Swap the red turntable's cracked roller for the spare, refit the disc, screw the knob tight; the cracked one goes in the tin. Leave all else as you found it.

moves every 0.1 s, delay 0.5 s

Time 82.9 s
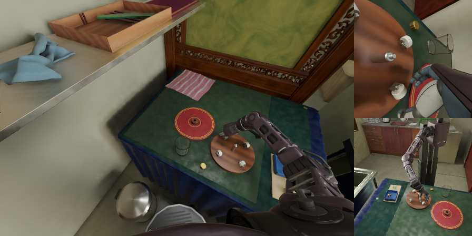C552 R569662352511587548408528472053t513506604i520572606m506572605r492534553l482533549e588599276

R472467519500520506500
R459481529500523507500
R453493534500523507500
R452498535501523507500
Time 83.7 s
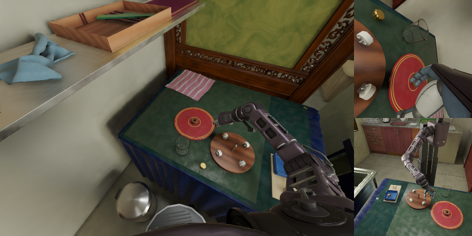C552 R554649363518589543402517507057t513505604i520574606m506575605r492534555l482533550e586598280

R460518528500522507500
R472532519500521506500
R484542510501518505500
R495539502501512503500
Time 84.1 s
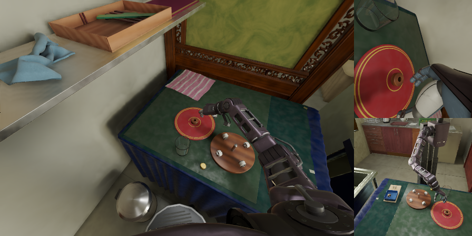C552 R536649377522590537407507537057t513505604i520574606m506575605r492534555l482533550e571603290

R500523498
hold
hold
hold
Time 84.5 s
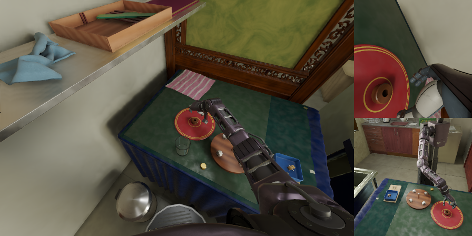C552 R527661383523592531420500559057t513505604i520574606m506575605r492534555l482533550e555605295

hold
hold
R500511499
R500521500
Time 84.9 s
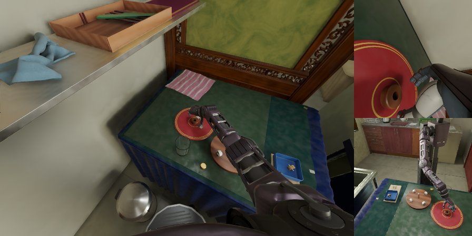C552 R527665383524592531421500561057t513505604i520574606m506575605r492534555l482533550e552606295

R499528500
R499526500
R499518499
hold
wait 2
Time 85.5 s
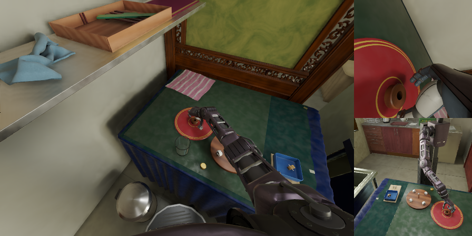C552 R527670384524592531421500561057t513505604i520574606m506575605r492534555l482533550e548605297

hold
hold
Rt500511500i500489500m500488500
R500499499
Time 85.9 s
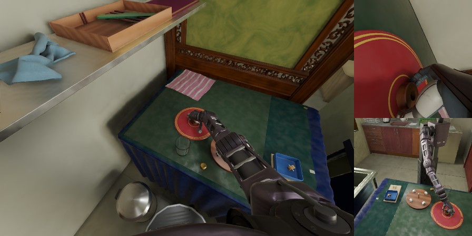C552 R527676384524592531421500561057t513505604i520574606m506575605r492534555l482533550e543603299

Rt500501500i500497500m500496500
Rt500506500i500501500m499501499
Rt501516498i499497499m499496498r500500498l500500498
Rt501524495i499492499m499491497l501500498
Rt501521496i499490499m500490498r500500498
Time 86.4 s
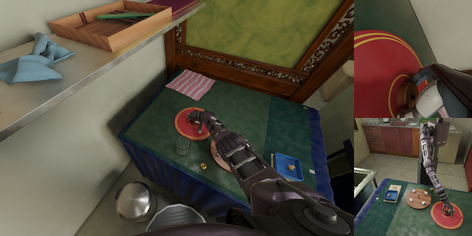C552 R527676384524592531421500561044t513510605i520567606m506567606r492534555l482533550e543603299

Rt501523495i499486498m500485497r500500498l501501498
Ri499485498r500500498
Rt501523494i499486498r500500498l500500498
R499492499t501520495i499489498m500489497r500500498l500500498
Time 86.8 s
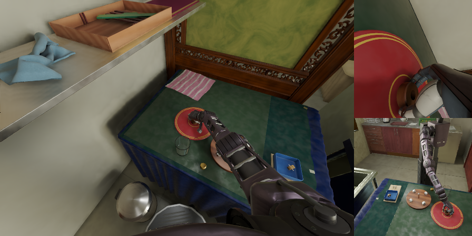C552 R528676384524592531421500561042t513514604i520568605m505568605r492534553l482533548e544604299

R499480499t501517497i499492499m500491498r500500498
R499464500t501519497i499491499m500490498r500500498l500500498
R500450498t500518497i499492499m500491498r500501498
R503443494500499500500t500520496i499491499m500490498l500501499
R509444488t501523495i499489499m500488497l500501499
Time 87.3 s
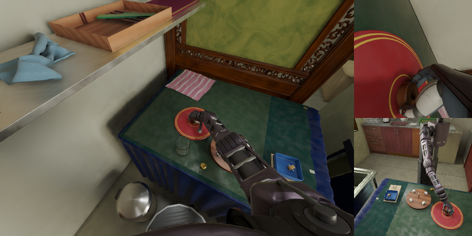C552 R528675383524592531421500561041t513513604i520567605m505567605r492534550l482533545e544604299

R519456478500498500500t501525494i499488498m500487497r500501499
R529474467500498500500l500501499
R537489458
R540496455500498500500r499501499
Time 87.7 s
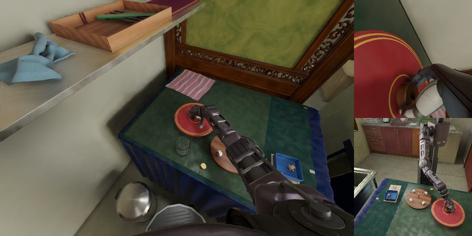C552 R528659383524592531421500561041t513513605i520567605m505567605r492535548l482534544e555606294

R540498455
R540499455500498500500
R540500455
R540500456500498500500
